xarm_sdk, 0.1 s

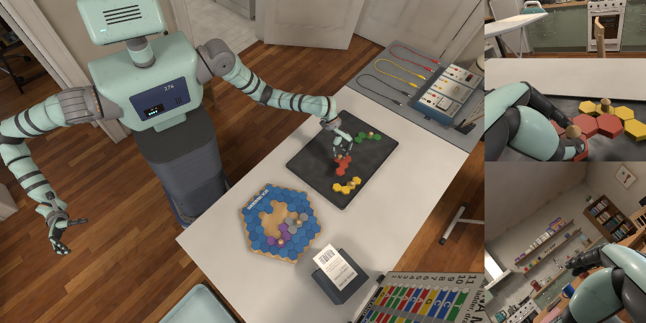R 336 -421 147, 58 80 13, 77 -59 22, 81, tips 13 -10 103, 18 89 104, 3 90 105. L 493 517 70, 47 -41 -78, -66 -75 0, 4, tips 13 -27 104, 13 -49 106, 6 -38 54. Base. Camera 795 -47 930, -47 22 -85, 48 87 -4
right.set_servo_cartesian([335.7, -421.1, 146.8, 60.0, -75.0, 173.3])
right.set_gripper_position(850)
right.move_thumb(12.6, -10.3, 103.3)
right.move_index(17.8, 89.0, 104.3)
right.move_middle(3.4, 89.6, 105.3)
left.set_servo_cartesian([492.6, 517.1, 70.1, -179.8, -38.9, -41.5])
left.set_gripper_position(42)
left.move_thumb(12.8, -26.7, 104.3)
left.move_index(13.2, -49.1, 105.5)
left.move_middle(5.6, -37.6, 54.2)
base.move(0.0, 0.0, 0.0)

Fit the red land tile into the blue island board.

right.set_servo_cartesian([335.5, -421.0, 147.0, 59.9, -75.0, 173.4])
left.set_servo_cartesian([493.5, 509.7, 79.5, -179.9, -38.8, -41.7])
left.set_gripper_position(0)
left.move_thumb(13.7, -34.0, 102.4)
left.move_index(14.2, -41.9, 103.3)
left.move_middle(5.6, -37.6, 54.0)
base.move(0.0, -0.2, 0.0)
